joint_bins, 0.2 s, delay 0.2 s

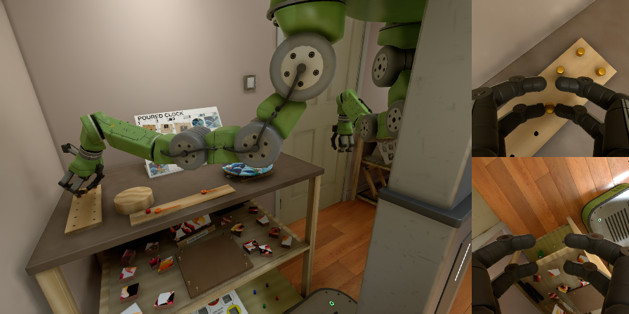R joints 37 -38 96 51 126 140 -61, 369 -414 849, 0 0 -100, -86 51 0, 30, tips 18 -23 131, 18 23 131, -18 23 131, -18 -23 131. L joints 42 30 41 35 22 -86 120, 589 675 896, 38 40 -83, 73 -68 0, 8, tips 19 12 131, 18 -12 130, -18 -13 132, -18 13 132. Torso joints 639. Base. Camera -230 537 1211, 81 -47 -34, -51 -86 -5

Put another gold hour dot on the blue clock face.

128 128 128 128 128 128 128 60 128 128 128 128 128 128 128 128 128 128 128 128 114 93 151 152 126 114 146 17 128 128 128 128 128 128 128 128 127 128 128 128 128 128 128 128
